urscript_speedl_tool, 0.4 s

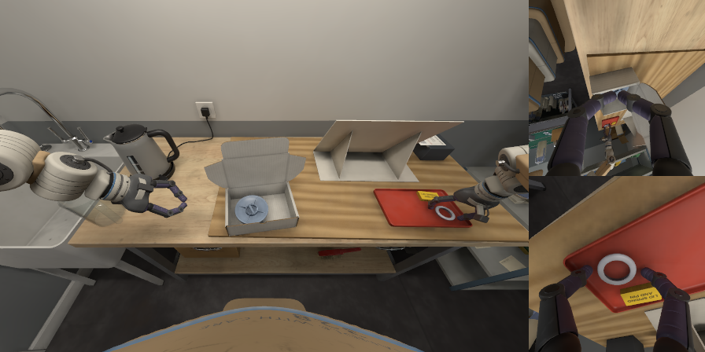R 656 560 325, 8 99 15, -87 0 50, 72, tips 0 -45 146, 0 44 146. L -234 425 280, 51 81 30, -16 -26 95, 0, tips 0 9 144, 0 -8 145. Base. Head 0 48. Camera 594, 0 75 67, 100 0 0

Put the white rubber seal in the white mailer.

speedl(in_tool([0.000, 0.000, 0.000, 0.00, 0.00, 0.00]), a=5) # right
rq_move(137) # right
set_thumb([0.000, 0.020, -0.001]) # right
set_index([0.000, -0.024, -0.001]) # right
speedl(in_tool([0.000, 0.000, 0.000, 0.00, 0.00, 0.00]), a=5) # left
rq_move(255) # left
set_thumb([0.000, -0.034, -0.015]) # left
set_index([0.000, 0.046, -0.026]) # left
set_base([0.000, 0.000, 0.000])
set_head([0.00, 0.00])
